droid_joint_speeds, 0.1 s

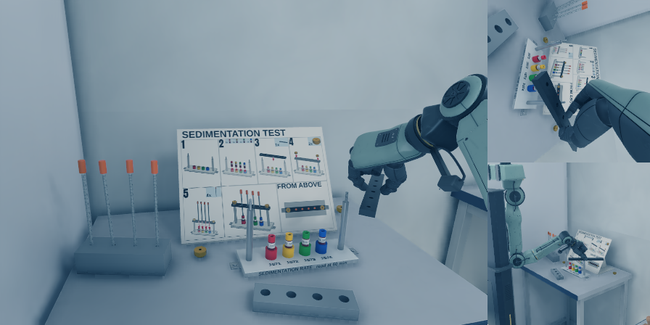R joints 36 -7 124 29 -71 -84, 511 -208 171, 41 -49 -77, 80 60 4, 12, tips 19 33 149, 21 74 150, 8 54 76, -13 47 70. Torso joints 789. Base. Camera 57 292 394, 88 -39 -27, -40 -92 2

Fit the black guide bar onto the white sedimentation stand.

[-0.81, -0.07, 0.24, -1.27, 0.24, 1.37, 1.00, 0.000, 0.000, 0.000, 0.000, 0.000, 0.000, 0.000, 0.000, 0.000, 0.000, 0.000, 0.000, 0.000, 0.000, 0.000, 0.00]
